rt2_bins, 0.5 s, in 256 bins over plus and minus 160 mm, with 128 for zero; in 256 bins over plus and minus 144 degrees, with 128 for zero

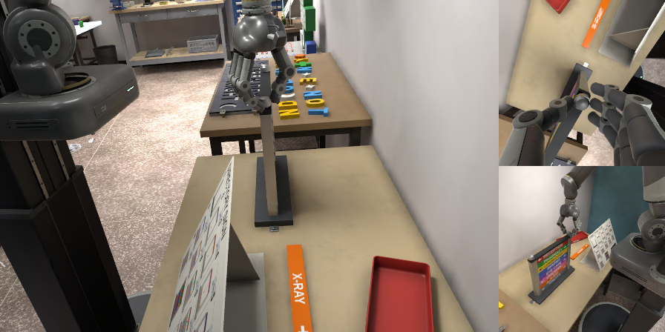R 477 106 341, 0 0 -100, -86 -52 0, 27, tips 0 -26 176, 30 23 178, 0 24 178, -30 23 178. Base. Camera 610 -715 623, -19 86 -48, 98 17 -9

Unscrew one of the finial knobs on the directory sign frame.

0 127 129 129 128 128 138 243 128 146 121 128 116 125 128 115 123 128 116 125 128 128 128
